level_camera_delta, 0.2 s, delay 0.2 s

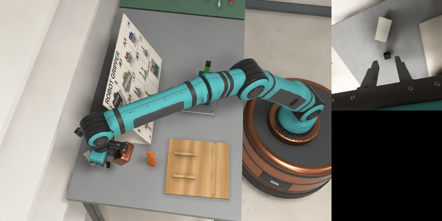R -197 1200 530, 0 100 0, 26 0 97, 38. Camera 2082, 1 85 52, 100 -2 0

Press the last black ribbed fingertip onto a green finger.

R502511501500497501500
